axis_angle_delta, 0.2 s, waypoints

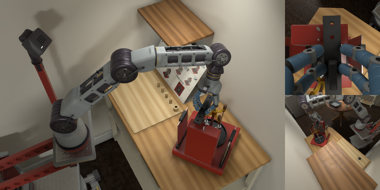R 908 -160 367, -25 -29 -92, -77 64 0, 25, tips 18 -21 147, 18 20 146, -18 17 146, -18 -17 146. Base. Camera 535 -900 1421, 9 64 -77, 98 -20 -5

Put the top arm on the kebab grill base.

position: 0.4 -0.4 -0.1; gripper: 2.5; thumb: 0.0 0.0 0.0; middle: 0.0 -1.7 -0.7; ring: 0.0 1.7 -0.7
base: 0.0 0.0 0.0
